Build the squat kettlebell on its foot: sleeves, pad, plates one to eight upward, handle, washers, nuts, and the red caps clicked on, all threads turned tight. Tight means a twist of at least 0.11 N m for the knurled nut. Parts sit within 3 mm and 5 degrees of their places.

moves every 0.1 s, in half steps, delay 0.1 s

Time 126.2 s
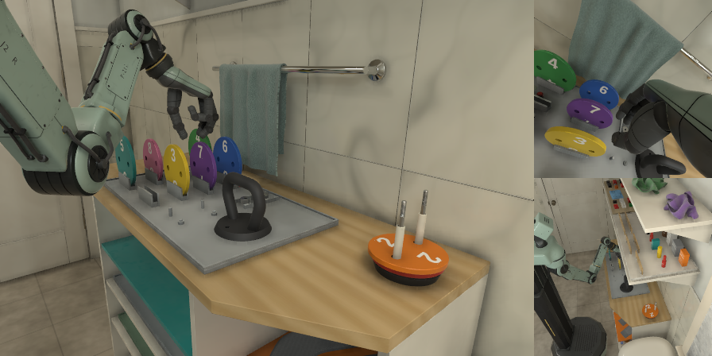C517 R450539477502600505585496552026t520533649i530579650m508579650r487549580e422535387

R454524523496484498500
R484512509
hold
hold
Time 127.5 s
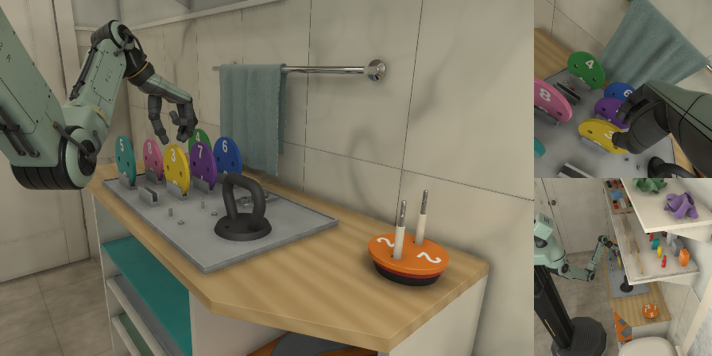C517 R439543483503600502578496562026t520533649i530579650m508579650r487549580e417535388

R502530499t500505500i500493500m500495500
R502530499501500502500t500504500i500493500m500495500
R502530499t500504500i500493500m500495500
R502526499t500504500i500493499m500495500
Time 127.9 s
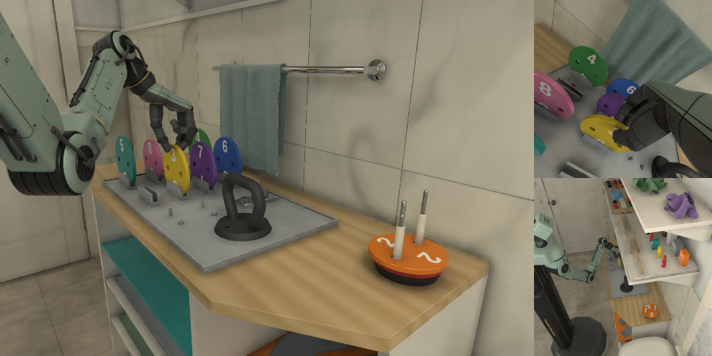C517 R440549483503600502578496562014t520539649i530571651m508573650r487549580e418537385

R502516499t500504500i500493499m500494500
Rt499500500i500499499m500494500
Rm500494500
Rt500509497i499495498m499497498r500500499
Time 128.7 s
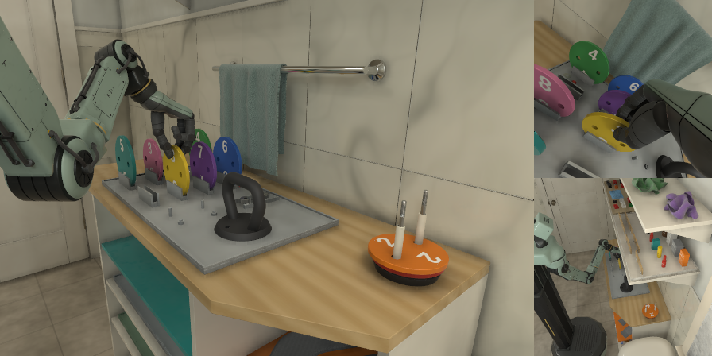C517 R440553483503600503578496562004t519543648i530566650m507566650r487549577e418538384

Rr500500497
R499496498r500500497
R500472497i500479491r500501497
R503444497m505483490r500501497
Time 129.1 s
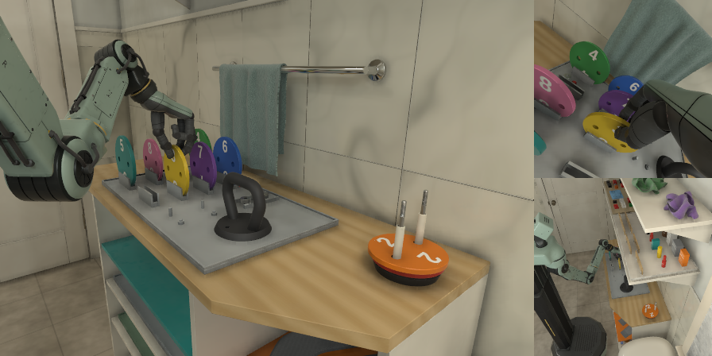C517 R440553483503600502578496563004t518543648i525566650m501565649r487549573e418538384

R518424493500496500500
R535418483497486503500t503538482i493481491m505484491r500501497
R567442471492474507500
R597468462491464508500
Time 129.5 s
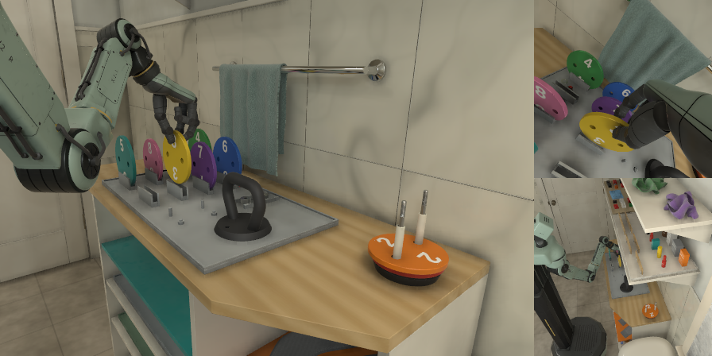C517 R443541481502600502575497566004t521541649i535564650m502564649r487550570e420535388

R608488460488460508500t501538482i493480491r500501498
R603494464487458506500
R596498470485458505500
R591500474484460500500
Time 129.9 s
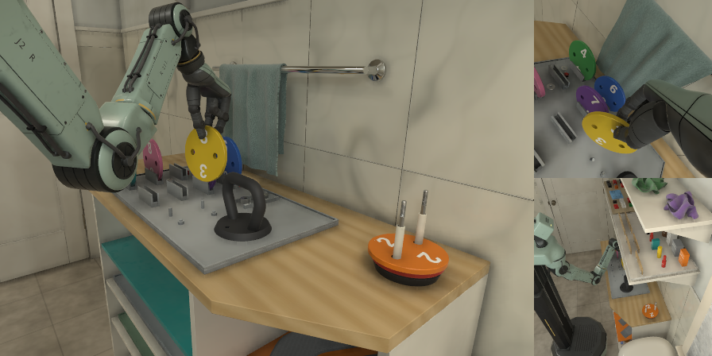C517 R465538473498600492552508585004t519542649i529566650m503564649r487551567e436534386

R585502480485462497500
R580502486483462496500
R575502489482460494500t502537483i498478490
R569502491481462493500
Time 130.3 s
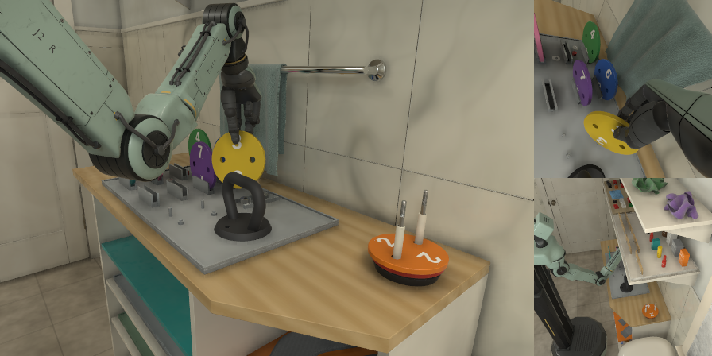C517 R485540468503598480524519595003t519542649i528566650m503564649r487551567e449529388

R563504493479464491500
R557502493477466488500
R553502491475466487500
R549504490474468485500t501537483
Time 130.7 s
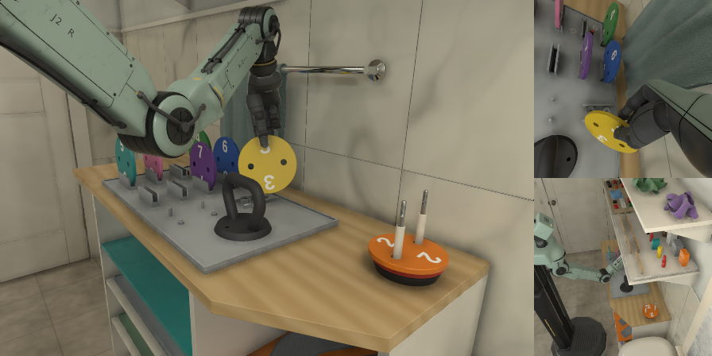C517 R502543466519592465495536593004t519542649i527566650m503564649r487551567e459518394

R544504486471472485500
R540504482470474484500
R536504477467476480500
R535504473466478479500t500537483
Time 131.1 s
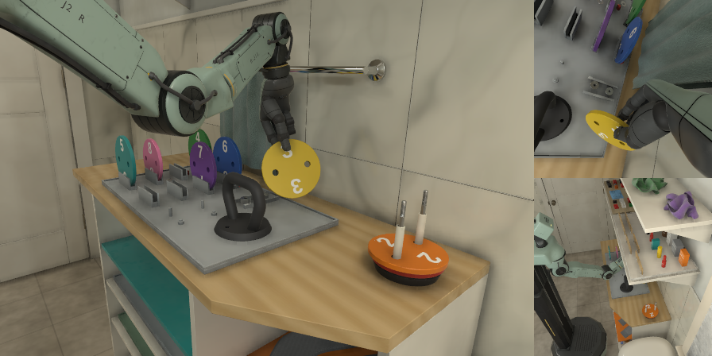C517 R512545462534582454482554582004t519542649i527566650m503564649r487551567e461513397

R532500470466480479500
R533498464465482477500
R533494459464484476500
R535490454462486474500
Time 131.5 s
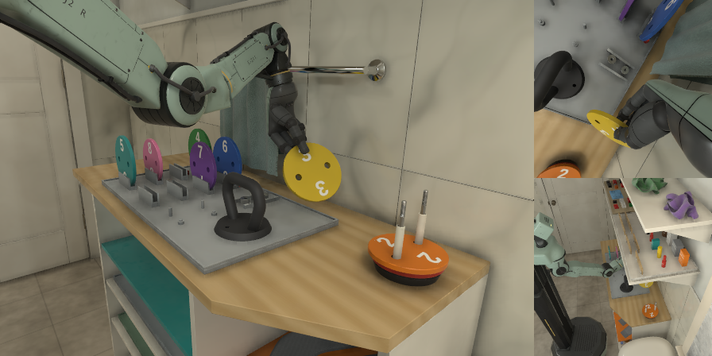C517 R521546455553562442479576562004t518542649i527566650m503564649r487551567e460511400

R538484449462490474500t499538483m503485492
R544476441462492474500
R552464432461492476500
R559456421461496476500
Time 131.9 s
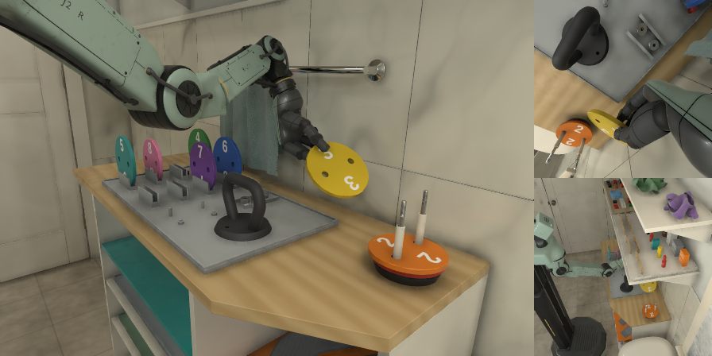C517 R531543443567535435489592538004t518542649i527566650m503565649r487551567e459512399

R562458413463500479500
R561466405464502483500
R556484399468504488500
R548508396474504491500t499538483i499477490
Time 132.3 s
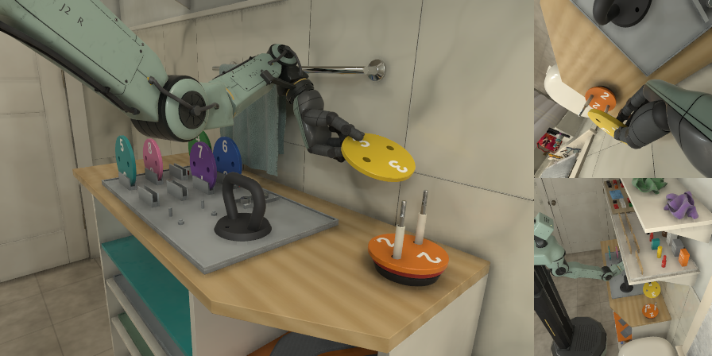C517 R545534425571508431500599512005t518542649i527566650m503565649r487551567e462516394

R535526409481504493500
R523532428486504493500
R509520461490504495500
hold
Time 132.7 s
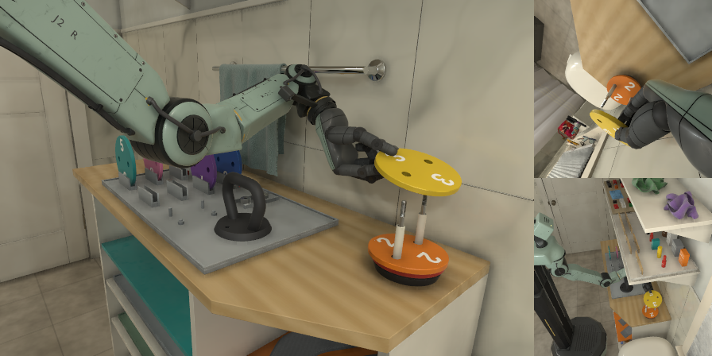C517 R554540404569497428502600498005t516542649i523566650m503565649r487551567e464524383

R497492500499500496500t500537483
R497494500
R497498497497500497500
R495510494494500502500
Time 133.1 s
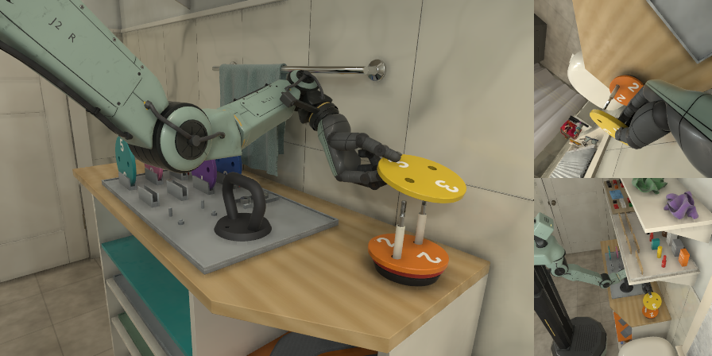C517 R554540404569497428502600497005t515542649i523566650m503565649r487551567e464524383

R491522492492498509500
R492524494494498508500
R496520495
R499520498
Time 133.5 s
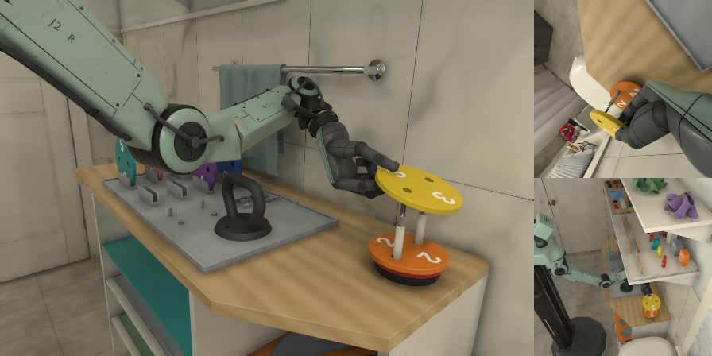C517 R553545403570499429496600495005t515542649i523566650m503565649r487551567e464525383

R499522498t499537482i503476489m503485492
R499526498
R499530498
R499532498t499537483m502485494
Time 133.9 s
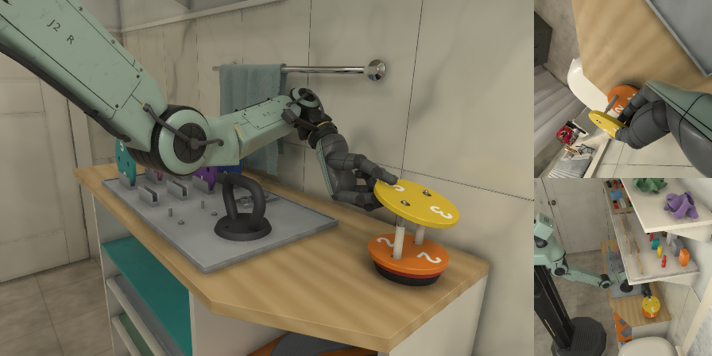C517 R553551403570499429496600494005t515542649i525566650m505566649r487551567e464525382

R497530500
R497516500
Rm500487494
R499496498
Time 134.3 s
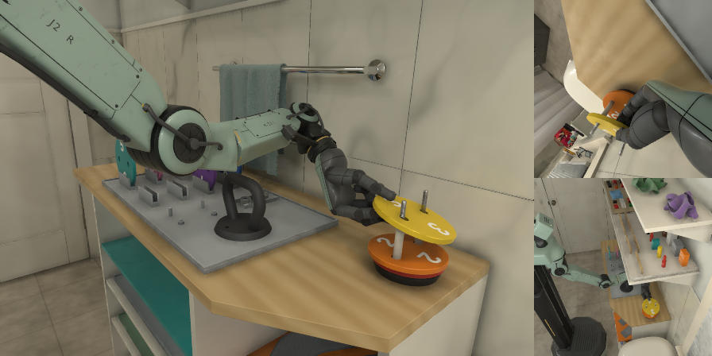C517 R553558403570499429496600494005t514542648i526565650m508567650r487551567e464526382

hold
R499498498500500503500t501528489i501482492m499489495
R497500500512502514500t500510497i501494498m500496499
R497500503520502523500t500499500i499500500m500501500
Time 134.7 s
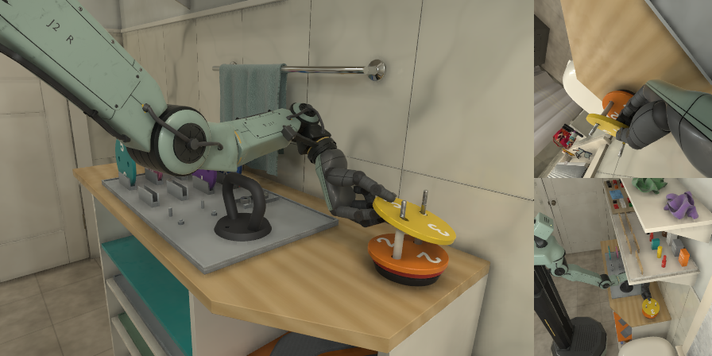C517 R553559403570502429493600497005t514542648i528565650m508567650r487551567e465525382

R500502500522502526500i498500500
R503504497525504526500t499499500i499498499m500501500
R505508496526504525500t499499500i499499499m500501500
R506510495525504526500t499497500i499500499m500503500
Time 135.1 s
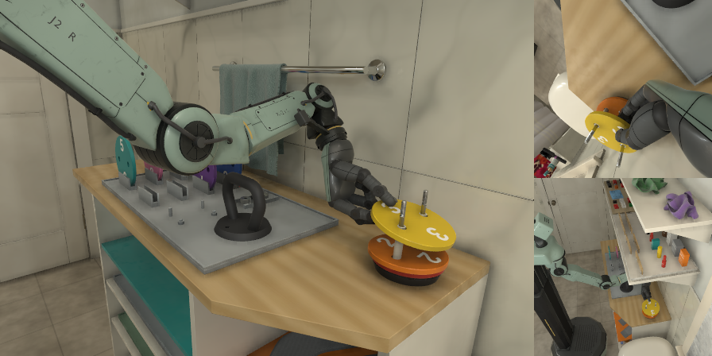C517 R553561403566526430476596513009t514541649i526569651m509569651r487551567e468524380

R508512493525502526500t501494500i500504498m499507499r500499504
R508512493526502525500t503493500i502507498m499509499r500497507
R508514493526504525500t504495500i503508498m500507499r500498509
R505512493525504526500t504497500i503504498r500499507
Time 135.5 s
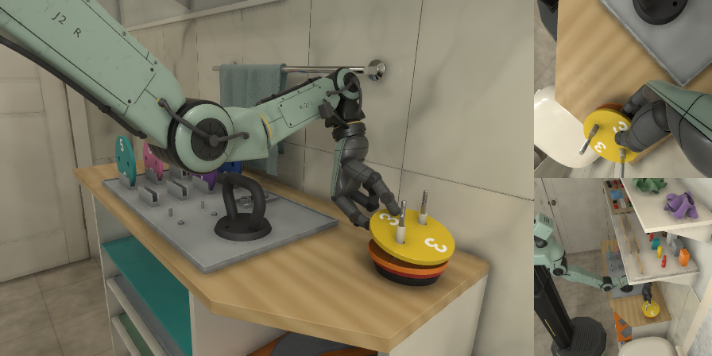C517 R554564402558551436459586532022t515536649i526578650m508575650r487550571e474523376

R503508495525504526500i504500498r500500505
R503504497525504523500i504497499m500497499r500500503
R493504504516502515500t501500500i503496499
R485500513i502495500m500498499r500500501
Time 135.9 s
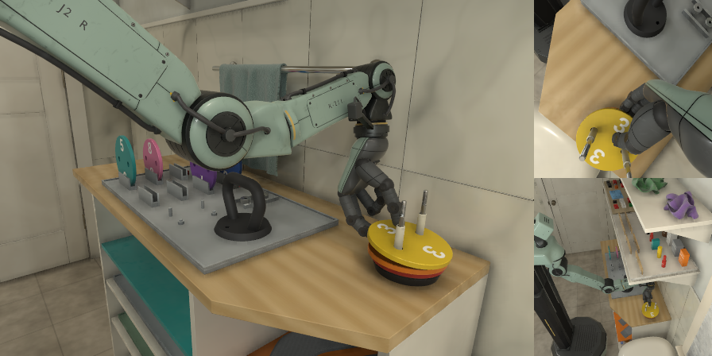C517 R555568402544572446446569548030t519533649i531584649m508580650r487549578e481520372

R480498520i500494500
R477494522i499494500
R471484528i499494500m500497499
R465478536504504499500i498498500
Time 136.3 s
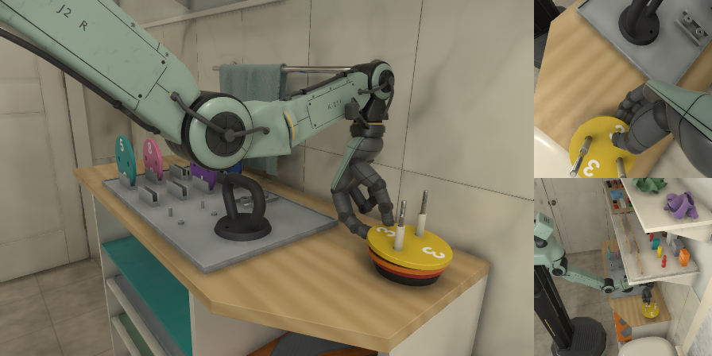C517 R550567406543574448444567549026t519533649i532578649m508579649r487549579e479520374

R460492555516516494500i499501501m500500501
R456506577528528489500i499502501m500501501
R449512594533538490500
R441510603536544493500
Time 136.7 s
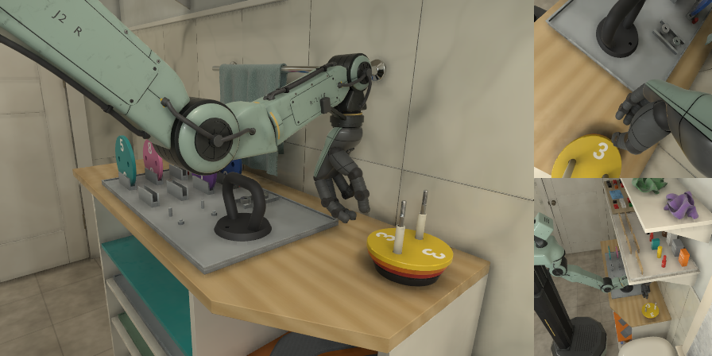C517 R542566418540578452454563563026t519533649i531578650m508578650r487549579e474523375

R431492604533546498500
R422476599525544505500
R416460593520540511500
R413450586517538517500
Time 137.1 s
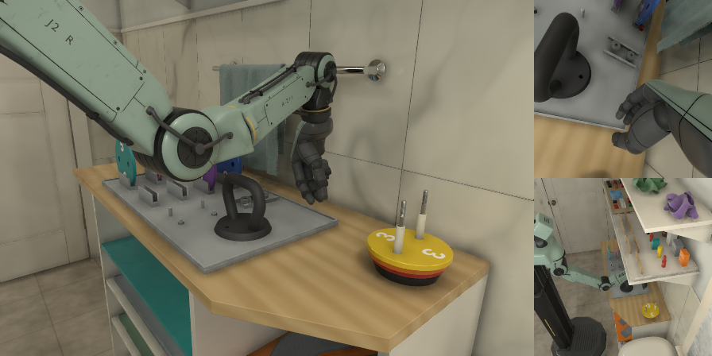C517 R526565441526587459481546587026t519533649i531579650m508578650r487549579e467526379

R410444577517538520500
R408444574518536521500
R408444574518536521500
R407446572518538518500
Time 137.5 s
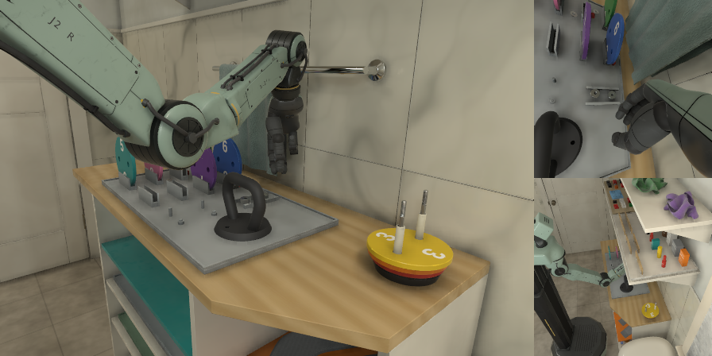C517 R505554459503594467502533594026t519533649i531579650m508578650r487549579e462524386

R405452574520538517500
R405458576521538516500
R407462582523540515500
R411468590525542513500
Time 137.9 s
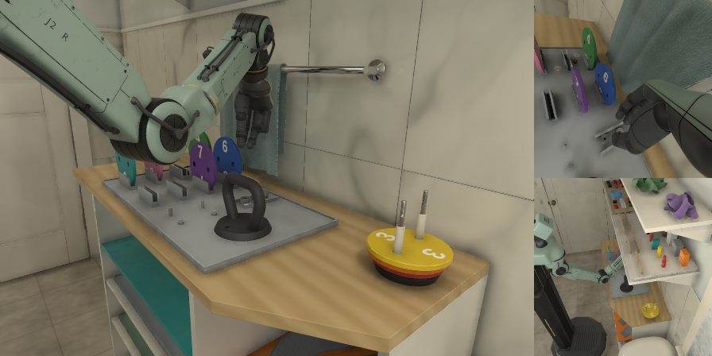C517 R483543477483597483526521594026t519533649i531579650m508578650r487549579e454524391

R417476597526542512500
R427482602525542510500
R435486609526542512500
R443494615529540512500
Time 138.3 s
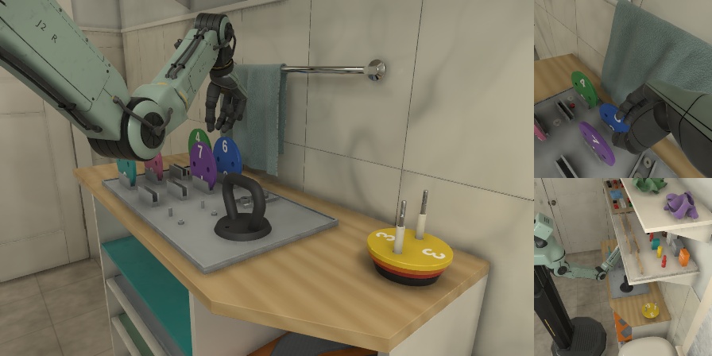C517 R464537499473596508554508584026t519533649i531579650m508578650r487549579e443524396

R453508617529538509500
R459520612526534506500
R468534588520524504500
R478540561513514502500
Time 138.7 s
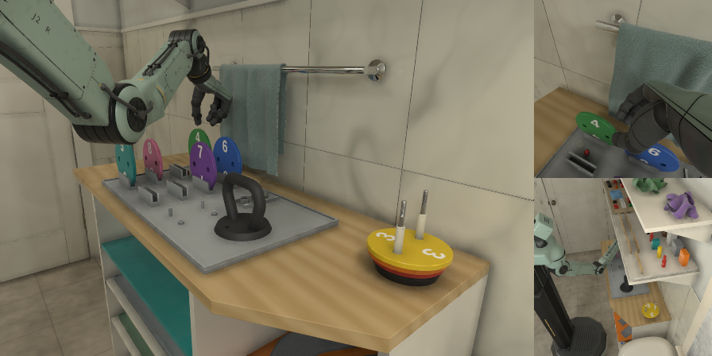C517 R452539528471589536576499564026t519533649i531579650m508578650r487549579e432517405

R491526529508508501500
R498508507
R503502497
R503502497
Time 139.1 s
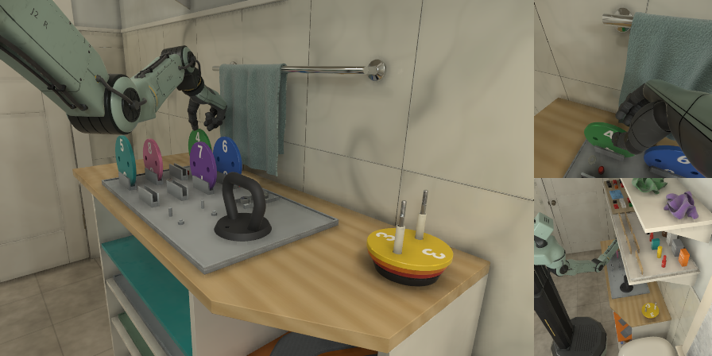C517 R450543535472587542580497561026t519533649i531579650m508578650r487549579e431516406

hold
hold
hold
R503500500
hold
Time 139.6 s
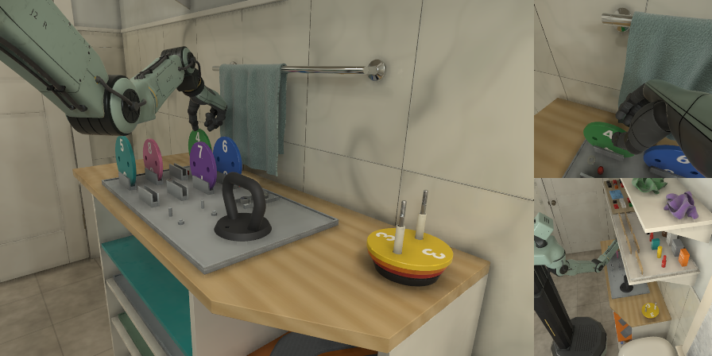C517 R450543534472587542580496560026t519533649i531579650m508578650r487549579e431516406

hold
hold
R495512504t500503500i500496500m500496500
R492522509t500505500i500494500m500494500
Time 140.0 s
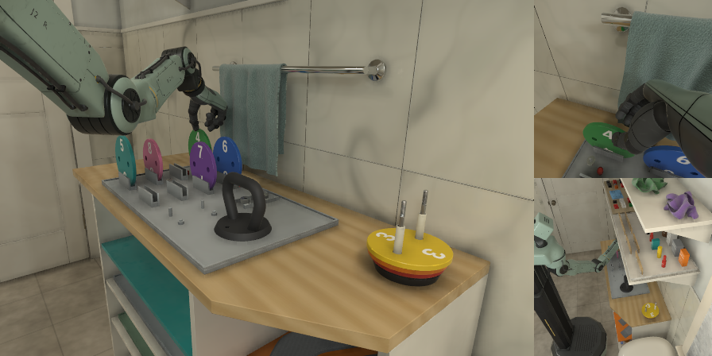C517 R450543535472587542580496560026t519533649i531579650m508578650r487549579e431516406

R492526512i500494500
R492524512t500504500i500494500m500494500
R491524511498500501500t500504500i500494500m500494500
R491522511t500504500i500494500m500494500
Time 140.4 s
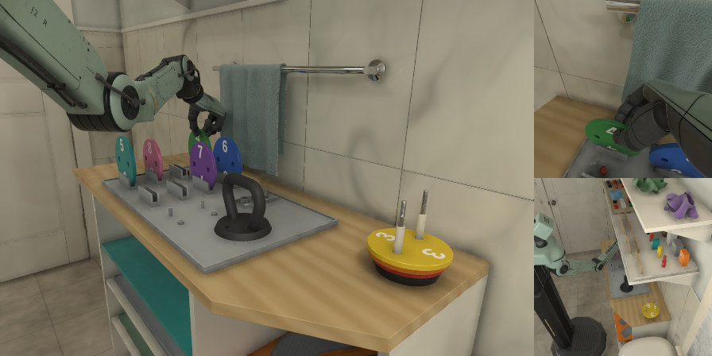C517 R448549537472587542580496561015t520538649i531572650m508572650r487549579e430514407

R494514505t500504500i500493499m500494499
Rt499500500m500499499
Rt501513496i498493498m499494497r500500499
Rt503528489i497488495m499488494r500500496
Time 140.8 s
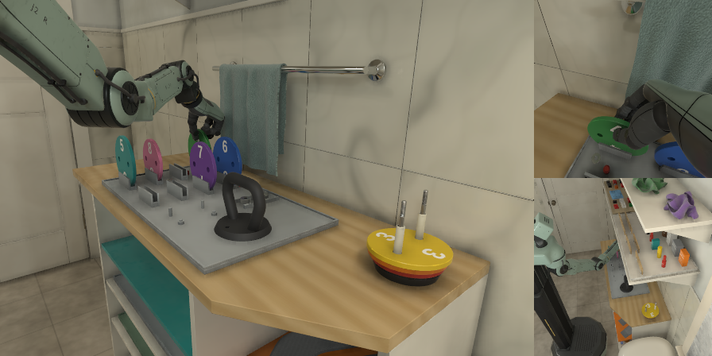C517 R447552538472587541579497561007t520540649i532566650m509567650r487549579e430513408

Rt505537483i496484492m498484491
Ri496483492r500500496
Rt505536484i495482492m498483491r500500497
Rt505535484r500500497
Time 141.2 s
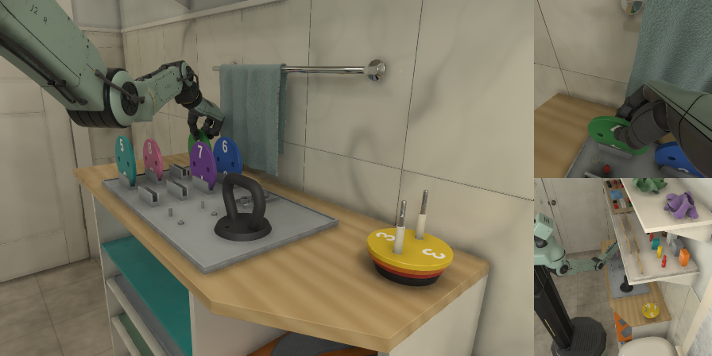C517 R447552538472587541580497561004t519543648i531566650m506566649r487549575e430513408

Rr500501497
R502496499
R502474499i498481492m505483491r500501497
R499446498
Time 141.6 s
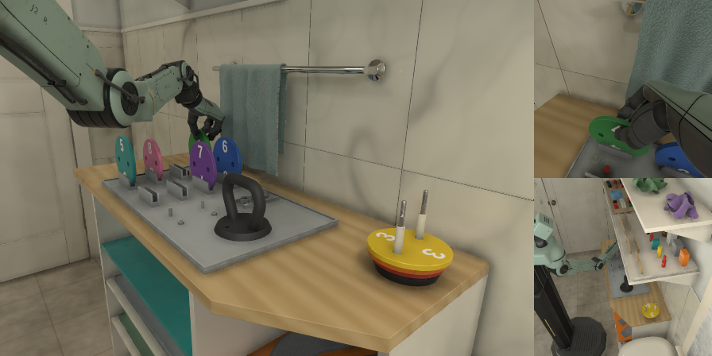C517 R447552538472587541579497561004t518543648i528566650m501565649r487550572e430513408

R500414497m505482491r500501497
R501396489503502500500
R507382465500506500500
R514384446497510503500t505536484m500483491r500501499
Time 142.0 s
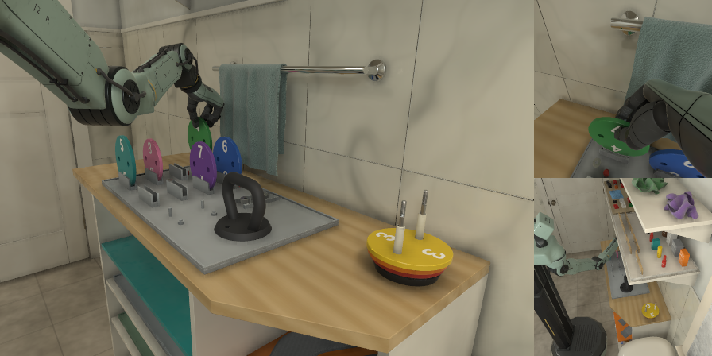C517 R447536537473587541580497560004t518542648i530565650m507565650r487551568e430512409

R524400427495512504500
R532420412494514502500
R542438401494516505500
R546452397494518508500
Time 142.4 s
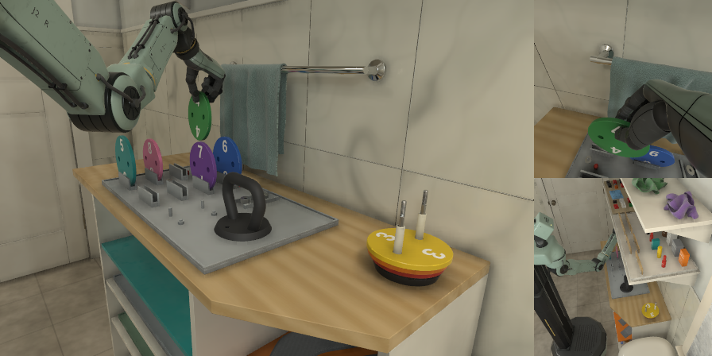C517 R453517520476588542586500551004t516542648i530565650m504565650r487552567e432517405

R553468396492518509500
R560480398492518509500
R568496402493520511500
R574510405495522515500t508537483m503483490
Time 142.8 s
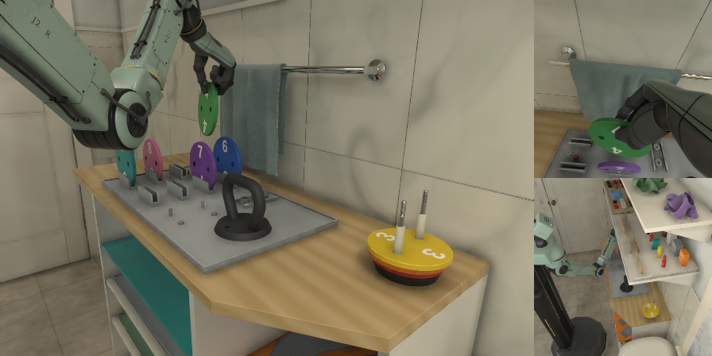C517 R463513500476588542592507539004t516542648i530565650m504565650r487552567e436522400

R580522413494522518500
R585530421494520518500
R589538429497522518500
R592542435500524521500m499483491
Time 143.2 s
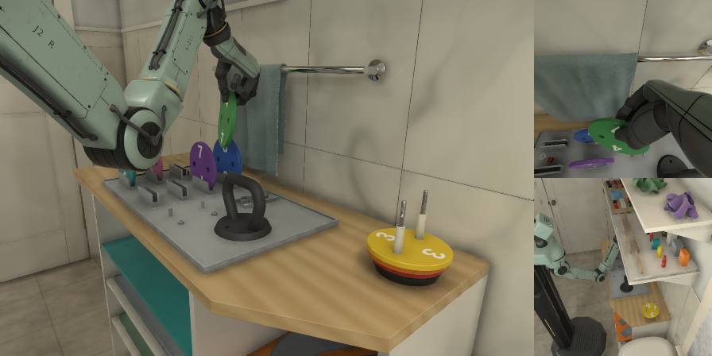C517 R480519482472586543595519524004t517542648i530564650m508566650r487552567e445528391

R594542441500524524500
R596542444498524525500
R596536446499526527500
R596532449502528530500
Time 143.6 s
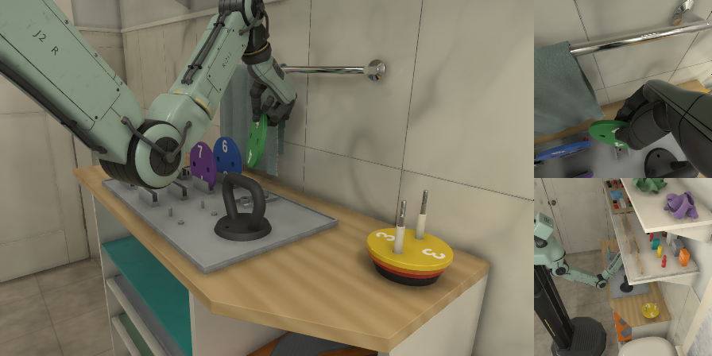C517 R501530469466581548593536506003t516542648i530563649m512566650r487552567e455531381

R593524452503530531500
R587516451503530531500t511537483i497485493
R582508448506528532500
R578504446509528532500
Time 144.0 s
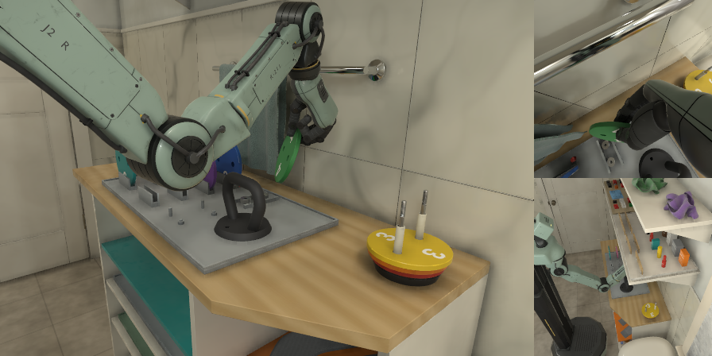C517 R521537459459571558581557487003t514542648i530562649m512567650r487552567e467528375

R575500441510528531500t513537483i497486494m494481490
R573494435513526531500
R571488423518524530500
R568484413519524528500
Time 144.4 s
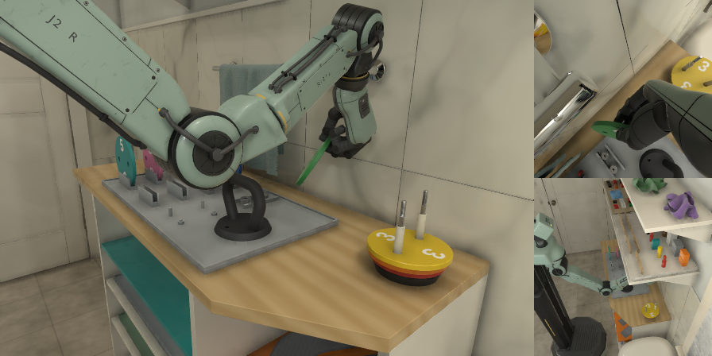C517 R538538447458556572562575478005t515542648i529564650m504568650r487552567e478525367

R561482403521524527500t512537483i497482492
R556480396522520526500
R551482393522518526500
R548486393524516524500
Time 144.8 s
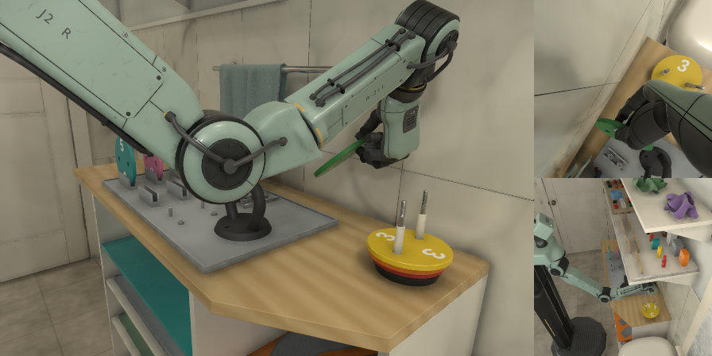C517 R554534425464533587539590482005t517542648i528565650m502567650r487552567e487525349

R544494391527514522500
R541502388527514519500
R537514389527512519500
R534522395527510519500
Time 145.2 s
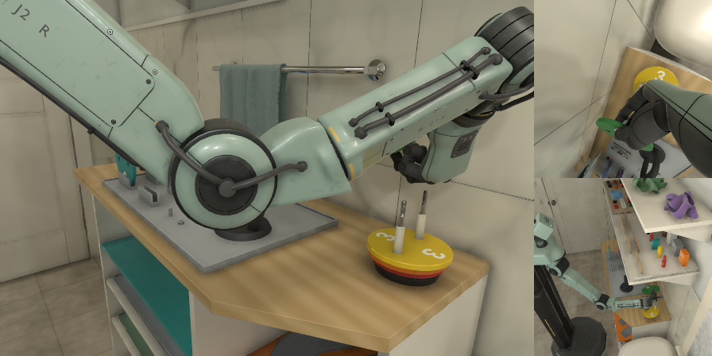C517 R565534401471512595524597496005t517542648i528566650m502567650r487552567e489526334

R528528410526510515500t510537483i499481491m505480489
R521528429522508513500
R509516461513504510500
hold
